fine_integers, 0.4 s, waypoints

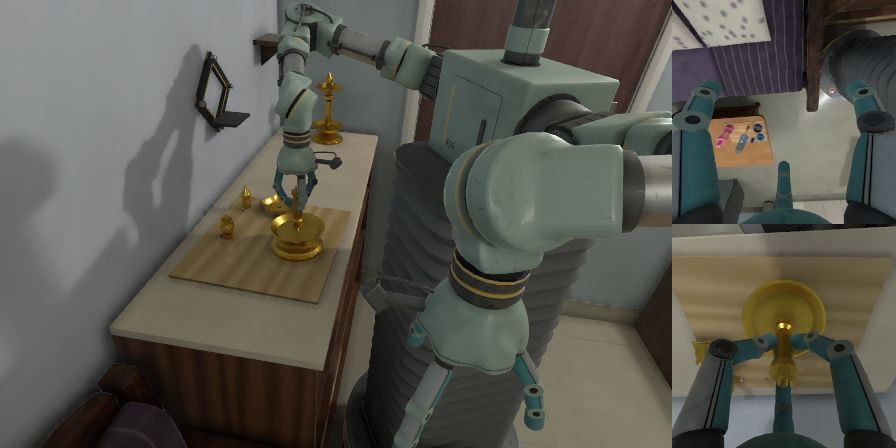R 395 -185 135, -1 0 -100, 84 54 0, 18, tips 0 -17 144, 14 8 144, -16 8 145. L 358 446 253, 0 0 -100, 0 -100 0, 142, tips 0 82 147, 71 -41 147, -71 -41 147. Base. Camera 557 666 624, -25 -81 -53, -96 27 5
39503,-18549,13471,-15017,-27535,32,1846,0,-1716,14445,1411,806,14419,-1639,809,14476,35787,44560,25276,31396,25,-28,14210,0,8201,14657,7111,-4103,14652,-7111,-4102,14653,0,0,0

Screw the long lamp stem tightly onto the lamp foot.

39396,-18437,12646,-15036,-27529,31,353,0,-738,13907,-13,242,13632,52,-200,13478,35778,44556,25286,31405,26,-8,14210,0,8202,14656,7111,-4103,14652,-7111,-4102,14653,-4,-8,0
